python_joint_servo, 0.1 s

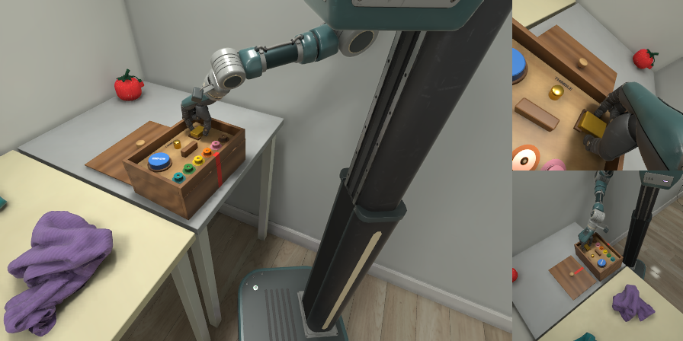R joints -37 28 0 120 -9 -57 57, 296 -303 102, 0 0 -100, 85 -53 0, 20, tips 16 22 124, 15 69 126, 6 45 63, -11 43 56, -22 41 51. Torso joints 902. Base. Camera 190 375 550, -8 -74 -67, -100 8 3
arm.servo_j([-0.644, 0.483, 0.000, 2.094, -0.157, -0.995, 0.995])
arm.gripper.move(0.020)
arm.move_thumb(0.016, 0.022, 0.124)
arm.move_index(0.015, 0.069, 0.126)
arm.move_middle(0.006, 0.045, 0.063)
arm.move_ring(-0.011, 0.043, 0.056)
arm.move_little(-0.022, 0.041, 0.051)
torso.move(0.902)
base.move(0.000, 0.000, 0.000)

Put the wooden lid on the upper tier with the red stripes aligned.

arm.servo_j([-0.647, 0.493, 0.014, 2.134, -0.137, -1.033, 0.988])
arm.gripper.move(0.021)
arm.move_thumb(0.016, 0.021, 0.124)
arm.move_index(0.015, 0.073, 0.126)
arm.move_middle(0.006, 0.043, 0.071)
arm.move_ring(-0.010, 0.042, 0.060)
arm.move_little(-0.022, 0.040, 0.055)
